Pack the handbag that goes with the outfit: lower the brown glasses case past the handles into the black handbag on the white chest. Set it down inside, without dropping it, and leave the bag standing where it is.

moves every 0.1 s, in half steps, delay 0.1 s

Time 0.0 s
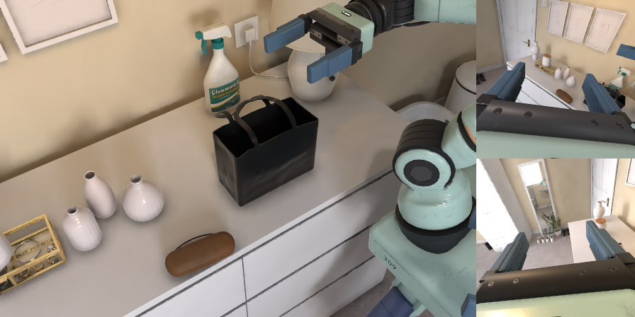C547 R511603394417507444444503583094e621594384 L549603308408507538538500592094e675618278

hold
R486512501502500498500
R464528505503502494500
R438552508505502489500
R417572510509504487500
R404590509510504483500
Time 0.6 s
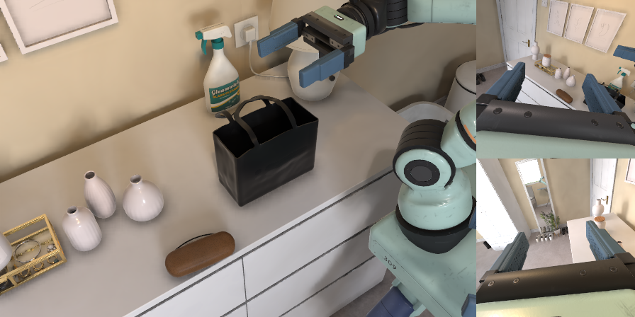C547 R507606394417510445445503583094e618592386 L549603308408507538538500592094e675618278

R400602507512504481500
R404612505512506479500e391460542
R410620502514506479500e391466538
R420628499514506477500
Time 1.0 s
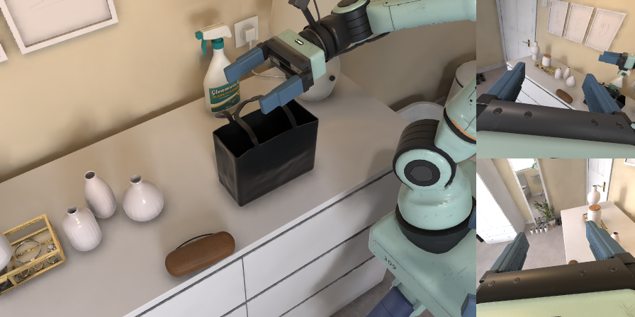C547 R493620396418520447447504585094e604585393 L549603308408507538538500592094e675618278

R431636496516506474500
R443642493516508474500
R457646488518508474500
R468648485518508472500
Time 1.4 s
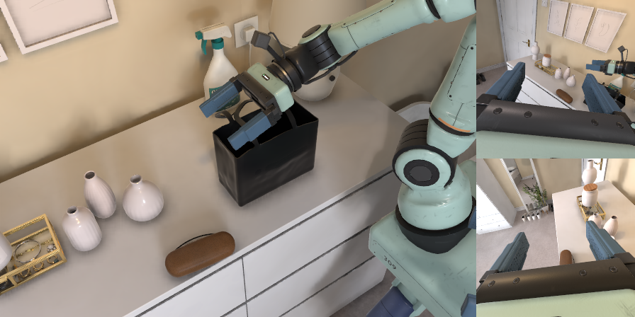C547 R481640395419535452450504586094e587581399 L549603308408507538538500592094e675618278

R482650482518506472500
R492650481516506472500
R500650480516506472500
R504652480516506474500
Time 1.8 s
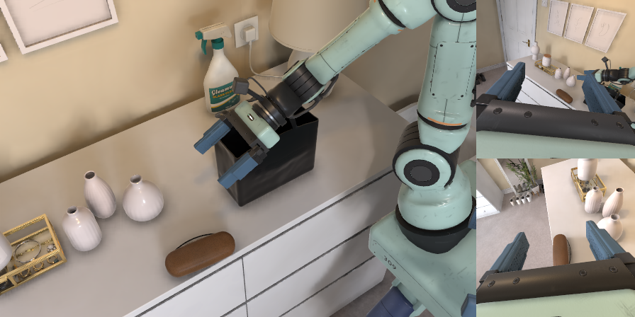C547 R477663393424550459453502588094e573581405 L549603308408507538538500592094e675618278

R506652481516506474500
R508650481516506474500
R506648483516506476500
R503636488512506481500
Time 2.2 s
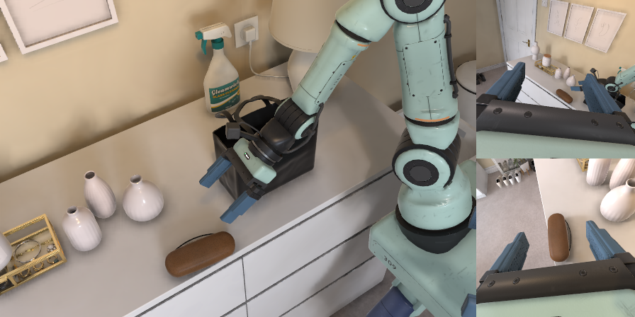C547 R477686390430562465457502590094e556585412 L549603308408507538538500592094e675618278

R499622490511504485500
R497590494
R498556496
hold
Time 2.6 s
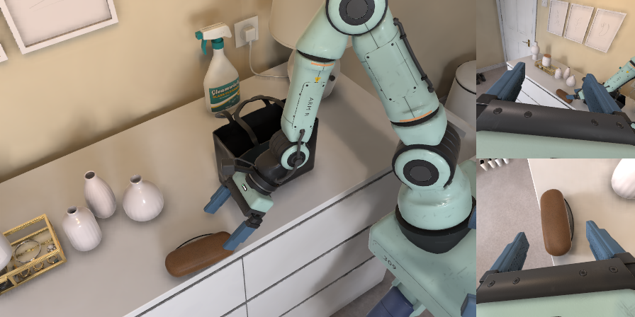C547 R477706388435570471459500591094e539595419 L549603308408507538538500592094e675618278

hold
hold
hold
R500502500
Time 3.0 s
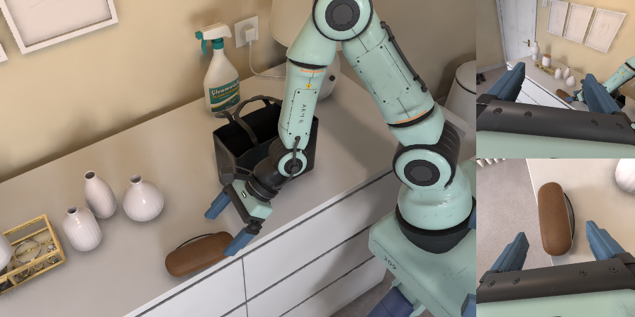C547 R477709388436571471459500591094e535597420 L549603308408507538538500592094e675618278

R498516498
R495532494e467530517
R491548493
R491554493
R493550495
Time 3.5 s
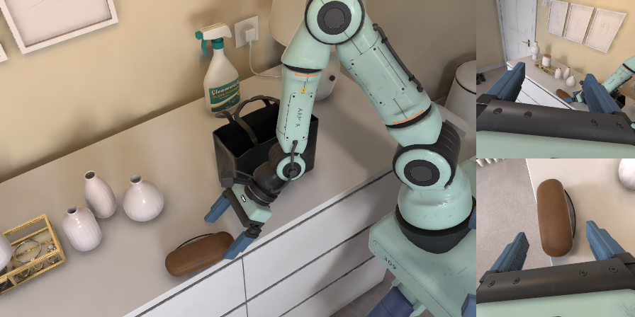C547 R476712387436571471459500591094e532600422 L549603308408507538538500592094e675618278

R495542494
R498528498
R500516498
hold
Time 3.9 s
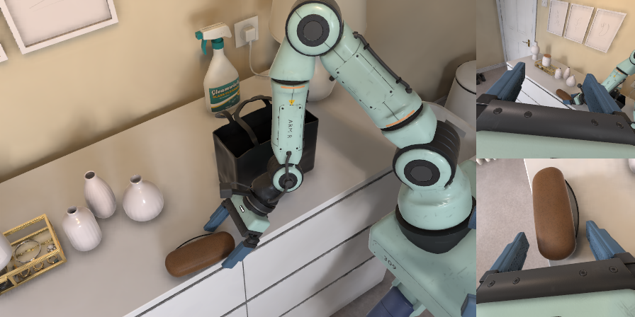C547 R475719386436571471459500591094e525607424 L549603308408507538538500592094e675618278

R500502500500500500460
R500502500500500500460
R500500500500500500460
R500500500500500500490
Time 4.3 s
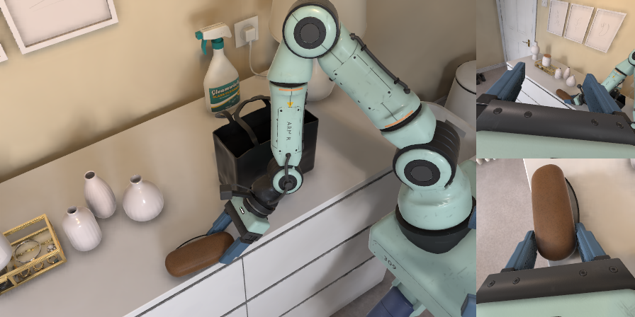C547 R475720386436571471459500591060e524608424 L549603308408507538538500592094e675618278

R500498500500500500490
R500486500500500500490
R500468500500500500490
R500446500
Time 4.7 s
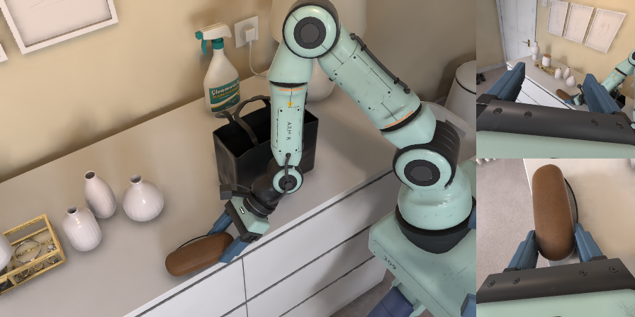C547 R475720386436571471459500591058e525607424 L549603308408507538538500592094e675618278

R500432500
R500424500
R500426500
R500444500
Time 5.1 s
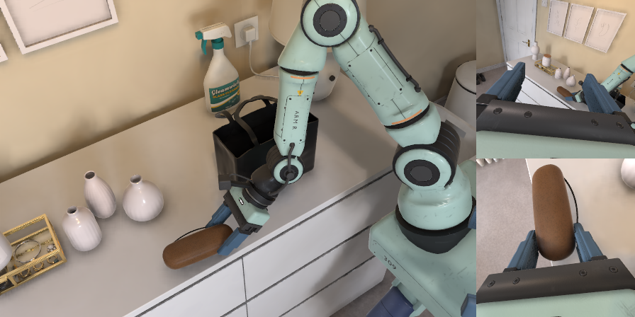C547 R475711386436571471459500591058e532599421 L549603308408507538538500592094e675618278

hold
hold
hold
hold
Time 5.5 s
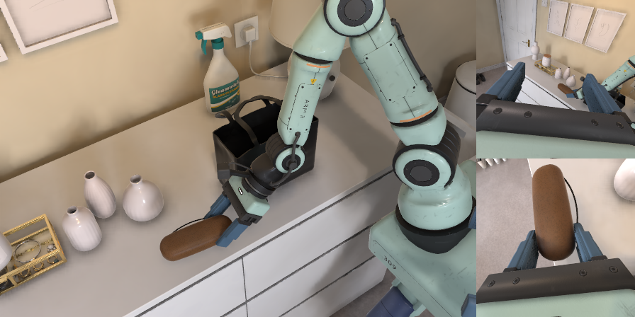C547 R475704386436571471459500591058e539594418 L549603308408507538539500592094e675618278

hold
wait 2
Re501502508
hold
Re501504516
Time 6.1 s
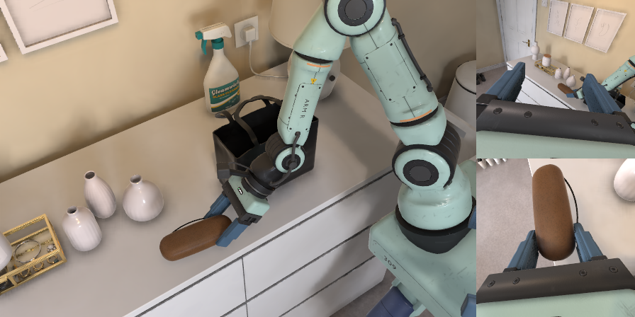C547 R475704386436571471459500591058e539594418 L549603308408507538538500592094e675618278

hold
R500496500e505502516
R500474500502500496500
R502446502503500490500
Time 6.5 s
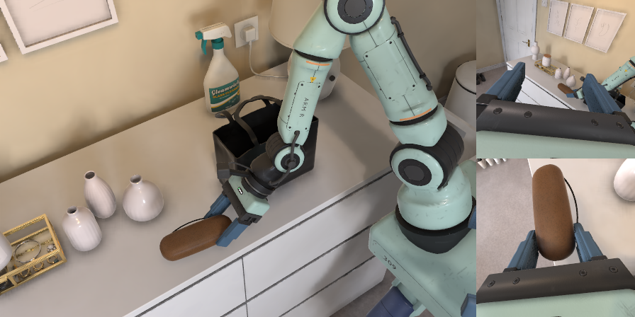C547 R475704386436571471459500591058e539594420 L549603308408507538539500592094e675618278

R502434502507498487500
R505442506509498487500
R507456507509500489500
R505462510507500491500
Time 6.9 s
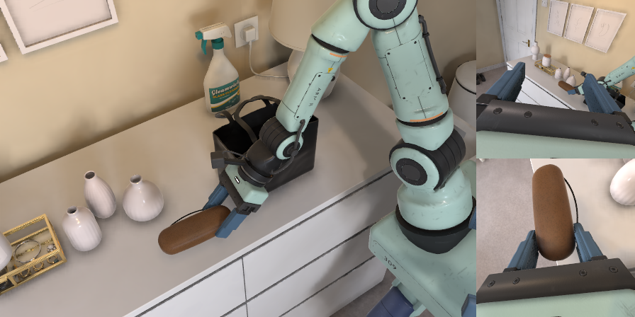C547 R476695386441576473458500591058e548588413 L549603307408507538538500592094e675618278

R505464510505500491500
R505464508503500494500e537486485
R503464510503500494500
R503464510503500494500
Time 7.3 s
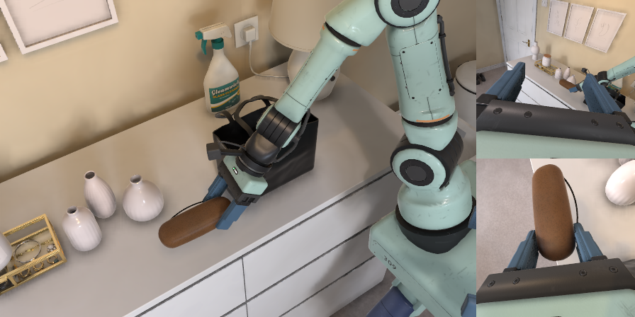C547 R476690387444579475458499591058e555585409 L549603308408507538539500592094e675618278

R503458512505500491500
R510444517509500487500e548484437
R519430526512500481500
R526416540516500476500
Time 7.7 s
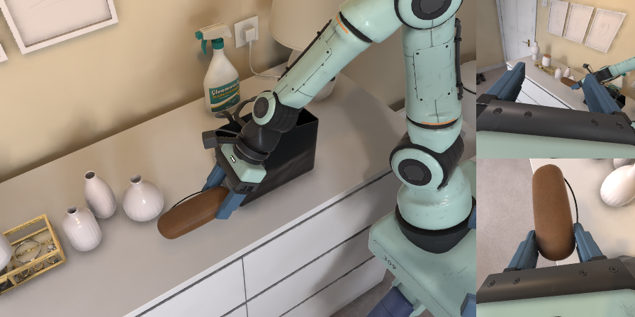C547 R477682389447582476457498590058e561583404 L549603308408507538538500592094e675618278

R537404555519498470500
R546394568521498464500
R556390583522498460500
R563392595524498458500
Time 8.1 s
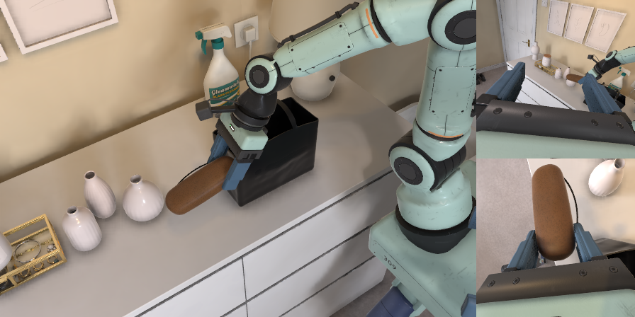C547 R482668397461590484455496589058e569582388 L549603308408507538538500592094e675618278

R570398604524498458500
R575408612524496456500
R577418619522496456500
R580430625522496454500
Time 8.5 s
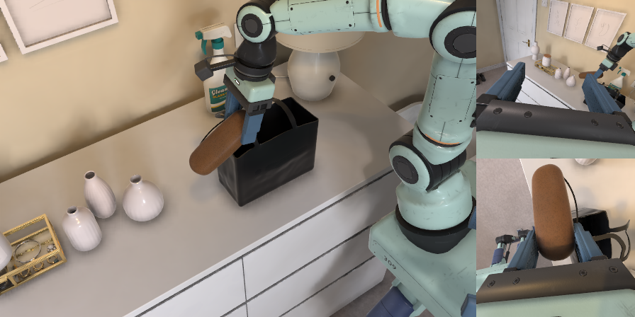C547 R492652413482598496453495588058e569582382 L549603308408507538538500592094e675618278

R580444629522494454500
R578456631522494452500
R574472628522494452500
R567484620522494454500e454506544
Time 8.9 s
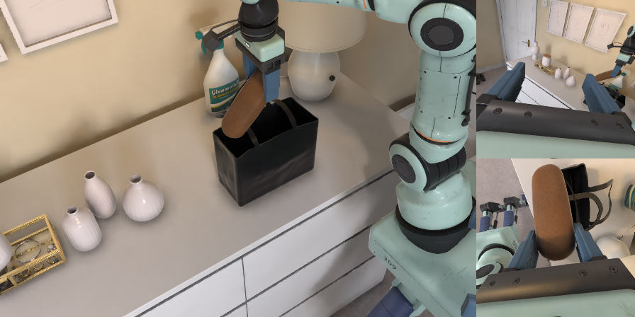C547 R504644432506600508450496586058e565582386 L549603308408507538539500592094e675618278

R558496603518496458500
R544502580515496464500
R529502550
R514502525505498487500
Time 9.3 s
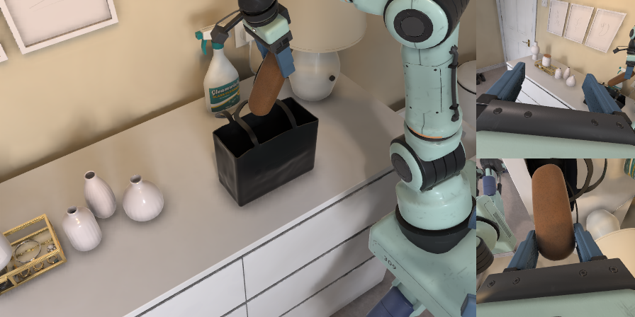C547 R513643447527595517448499585058e558583393 L549603308408507538538500592094e675618278

hold
hold
hold
R498522500
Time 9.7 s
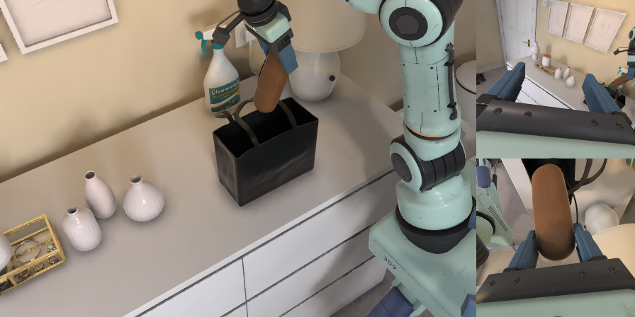C547 R514643449531593519447500585058e557583395 L549603308408507538538500592094e675618278

R494546499502500498500
R489568493502500496500
R483582490503500494500
R476592484505500493500
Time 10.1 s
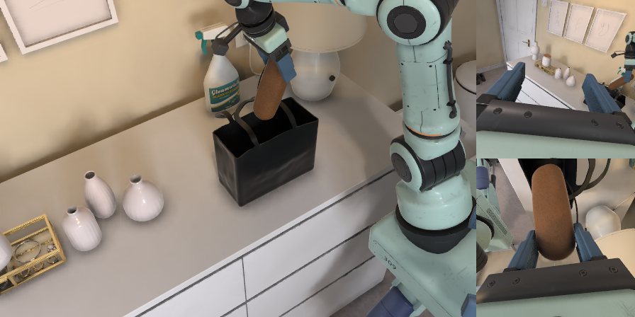C547 R513649449532593520447500585058e556584396 L549603308408507538538500592094e675618278

R472598482505498491500
R470602481507498491500
R470604481505500491500
R476606484505500491500
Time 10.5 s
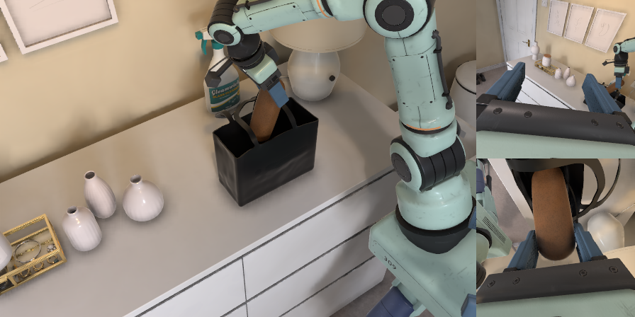C547 R509664447537590523447500585058e553585403 L549603308408507538538500592094e675618278

R485608489503500494500
R500606498
R511598505
R523584514
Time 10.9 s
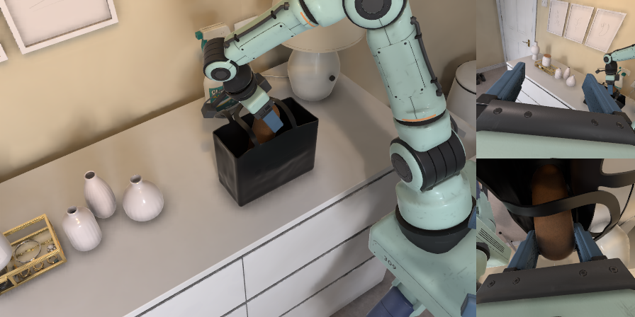C547 R507681445540588525447500585058e547590416 L549603308408507538539500592094e675618278

R532570519
R536554523
R538540523
R534528521
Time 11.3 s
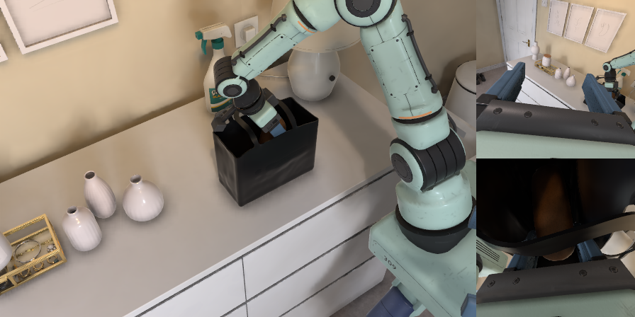C547 R512692448540588525447500585058e545592422 L549603308408507538538500592094e675618278

R528518518
R519510510
hold
hold
